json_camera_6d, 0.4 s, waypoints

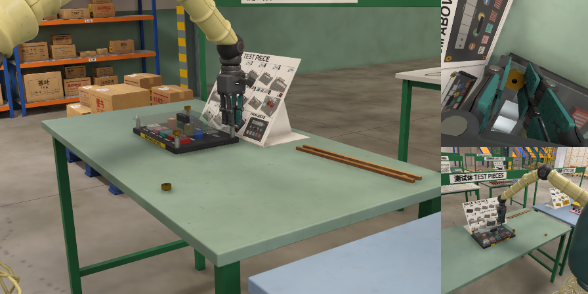R 37 -91 1725, 3 96 27, -77 19 -61, 21. Base. Camera 466, -3 -96 -27
{"arm": {"position": [0.037, -0.091, 1.725], "rotation": [0.643, 0.193, -0.741, -0.765, 0.195, -0.613], "gripper": 0.021}, "base": [0.000, 0.000, 0.000]}

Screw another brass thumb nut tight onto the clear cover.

{"arm": {"position": [0.037, -0.091, 1.726], "rotation": [-0.018, 0.271, -0.963, -0.999, 0.030, 0.027], "gripper": 0.000}, "base": [0.000, 0.000, 0.000]}
